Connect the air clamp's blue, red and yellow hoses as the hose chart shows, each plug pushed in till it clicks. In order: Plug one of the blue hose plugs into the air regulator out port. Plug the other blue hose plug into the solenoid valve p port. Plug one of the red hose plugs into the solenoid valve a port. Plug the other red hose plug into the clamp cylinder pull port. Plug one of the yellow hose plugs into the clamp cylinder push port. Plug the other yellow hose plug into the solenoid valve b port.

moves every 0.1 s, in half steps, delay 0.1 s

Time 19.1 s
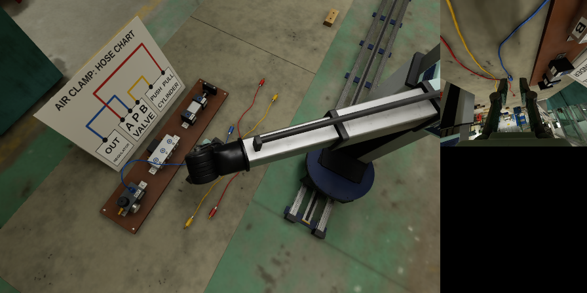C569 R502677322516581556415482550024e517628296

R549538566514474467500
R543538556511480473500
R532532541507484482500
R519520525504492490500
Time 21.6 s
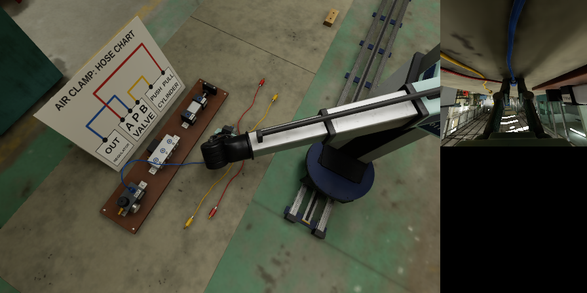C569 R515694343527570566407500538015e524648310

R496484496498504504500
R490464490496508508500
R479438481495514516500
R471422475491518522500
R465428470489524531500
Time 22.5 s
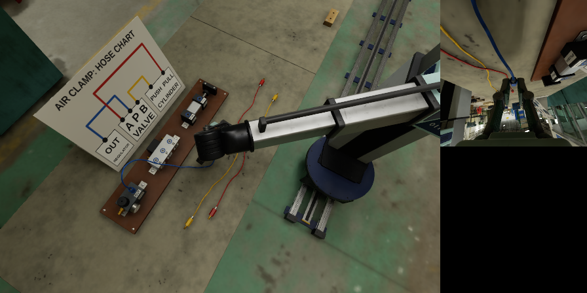C569 R507679336520581555417484554015e520630309

R462488468488528537500
R462488468486528537500
R462488468486528539500
R460486468486530539500
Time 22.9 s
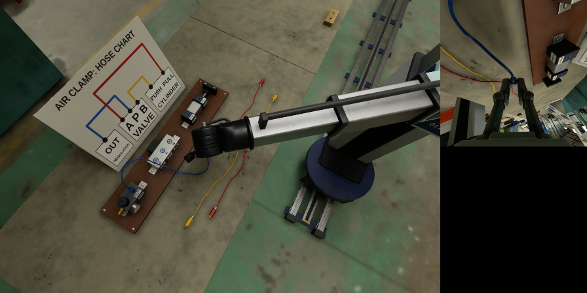C569 R501676331511588547433472568015e519624309

R462486468486530539500
R460486468488530537500
R462488468488530537500
R462488468488528537500
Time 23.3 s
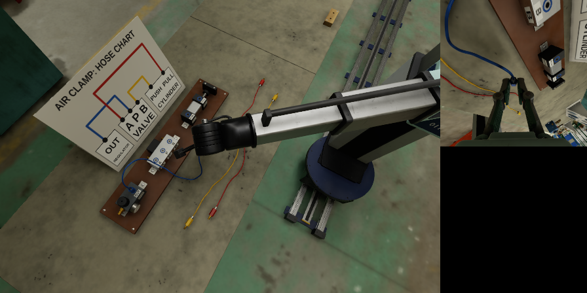C569 R496674326501592540450466580015e520620308

R462486468486528537500
R462486468486528537500
R462486468486530539500
R462486468488530539500
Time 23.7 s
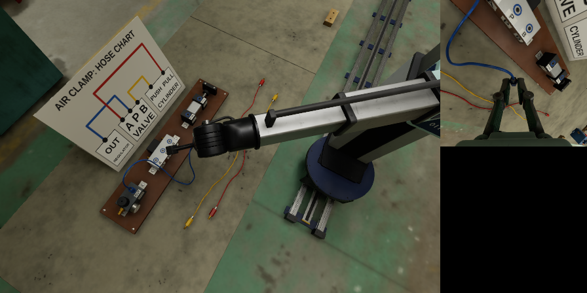C569 R488672320486593533474464590015e521618306

R462486468488530539500
R461486470488528537500
R461486470488528537500
R459488472488528537500
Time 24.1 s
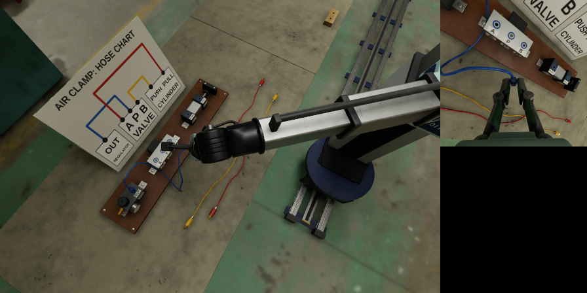C569 R483670315473591531495467594015e523617303

R459492476488530539500
R453498486486530539500
R450504498486530539500
R445512513486528537500
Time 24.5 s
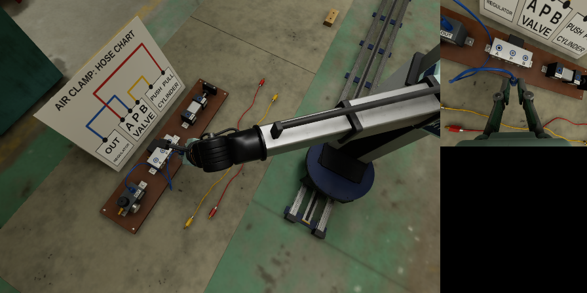C569 R475668311457585530521476595015e524618300

R441520523488528537500
R439524529490526535500
R443524529489524533500
R455520524491520526500
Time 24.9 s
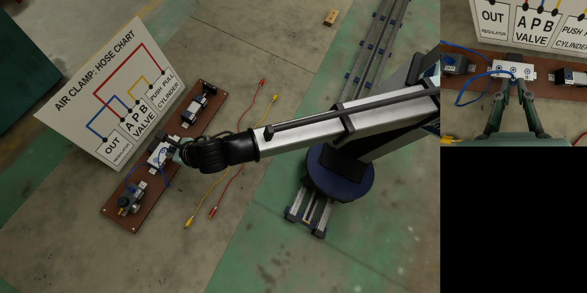C569 R465671313445577532540490591015e521625301

R467516518493514520500
R480510511
R490504506498504506500
hold
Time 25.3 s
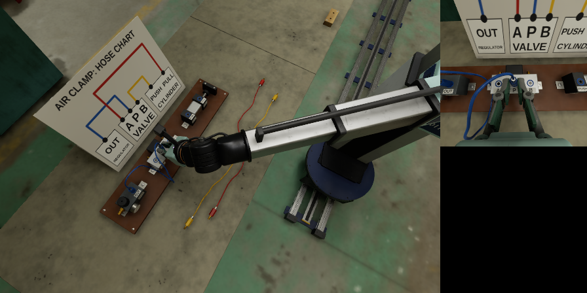C569 R459674317439571535549500587015e518630303

R500500500
hold
hold
hold
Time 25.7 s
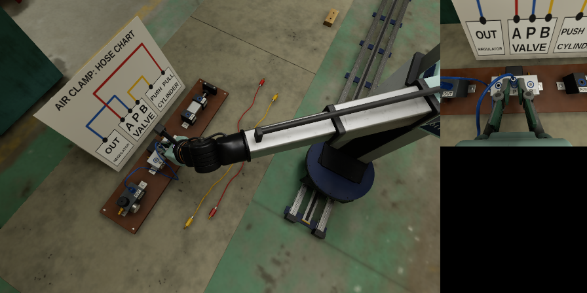C569 R459674317438571535549500587015e518631303

hold
R500506502
R500510502
R500516502
R500516502
R500516500500500498500
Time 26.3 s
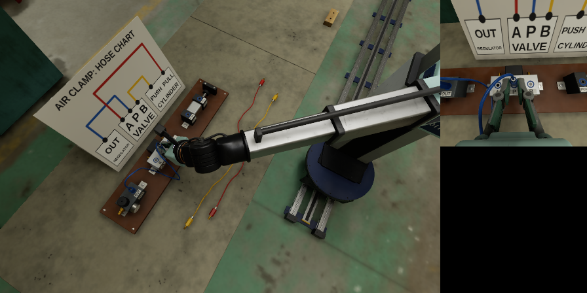C569 R459675317438571535549500587015e518632303

R498516500
R498518500
R498522500
R498526500498500498500
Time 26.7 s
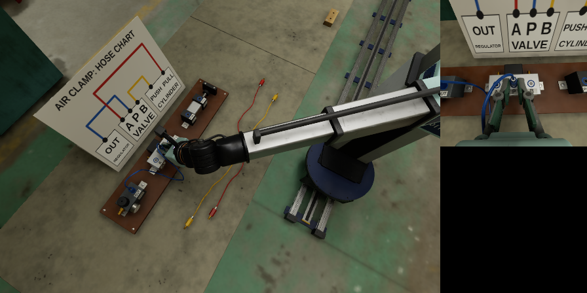C569 R459677317439571535550500587015e517634303

R496528502
R496530502498500496500
R496532502
R496532502
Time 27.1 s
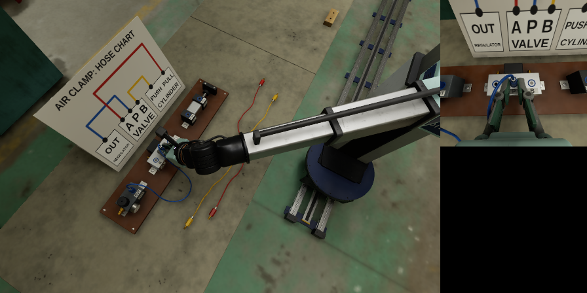C569 R459679317438570535549500587015e517636303

R496522500
R498514500
R498506500500502496500
R500500500500502498500
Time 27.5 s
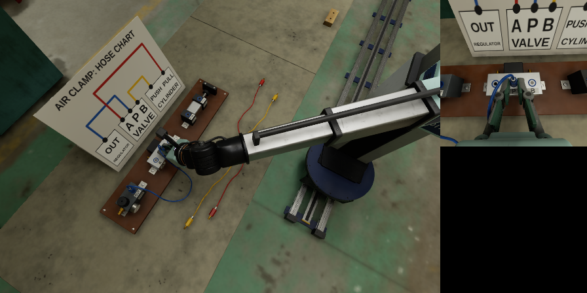C569 R459680317438570535549500587015e517637303

R500496500
hold
hold
hold
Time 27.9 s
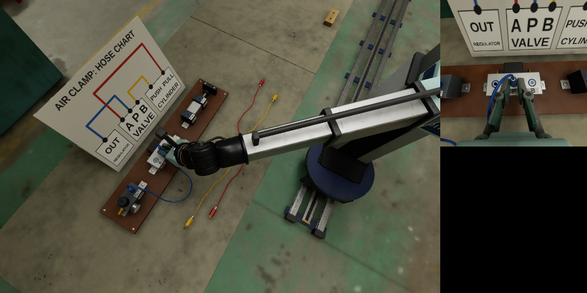C569 R458680317439571535550500587015e517636303

hold
R500496500500500500510
R500496500500500500509
hold
hold
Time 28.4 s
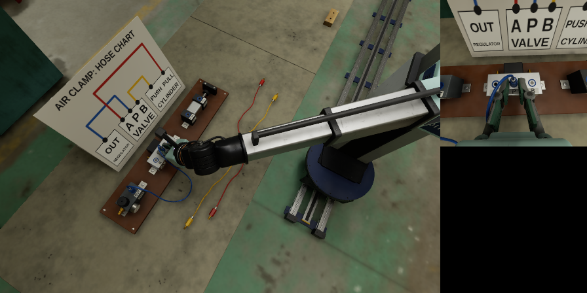C569 R458679317439571535550500587025e517635303

hold
hold
hold
hold
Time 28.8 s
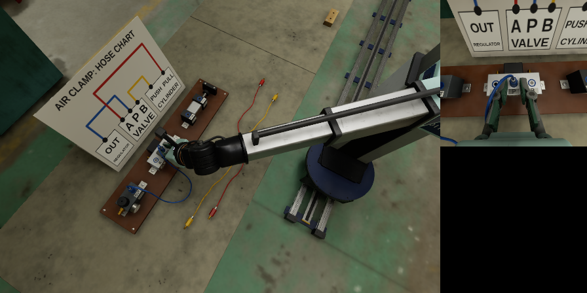C569 R458679317439571535550500587024e517635303

hold
R516494491496502500500
R531488483492506498500
R549480472484512497500
R557476467476518495500
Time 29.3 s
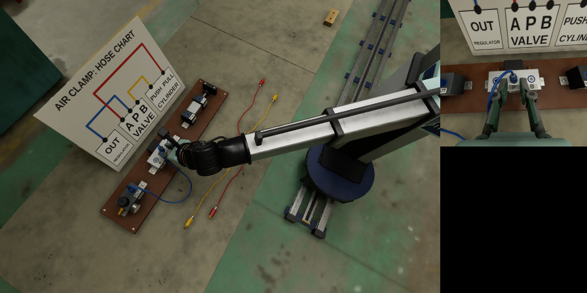C569 R461678316440572535551502586024e519634302

R555478467468524491500
R547480474464526492500
R537480478461528490500
R533482480461528490500
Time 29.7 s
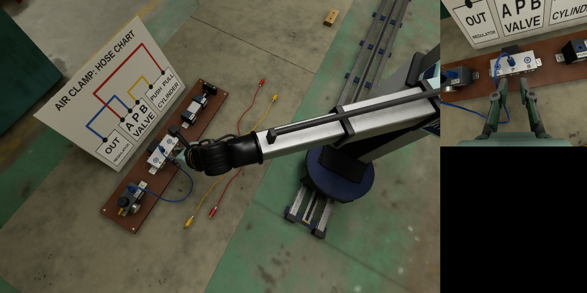C569 R470674311447580528563514577024e524627300

R533482480461528490500
R535482478463528490500
R535482478463528490500
R533484478463528490500
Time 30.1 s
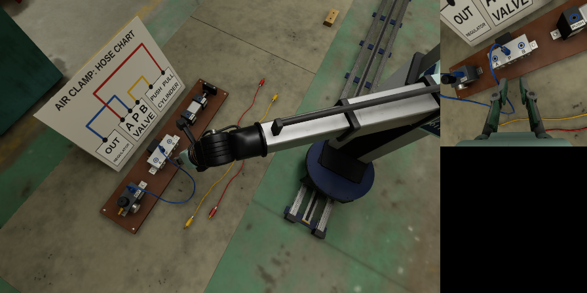C569 R475672308455587519574524563024e525621303

R533488476462528492500
R531492477462528492500
R531500475462528492500
R529506473461528490500
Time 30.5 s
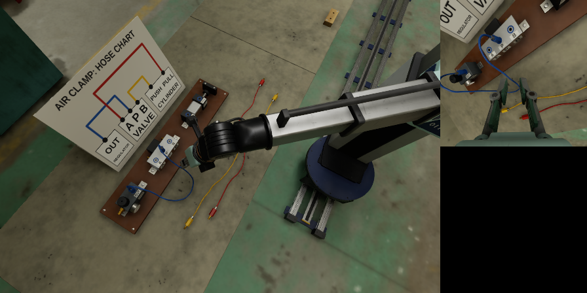C569 R480670304461592507584532544024e527616306

R529512471461528490500
R529514471461528490500
R529514471461528490500
R529514469462528492500
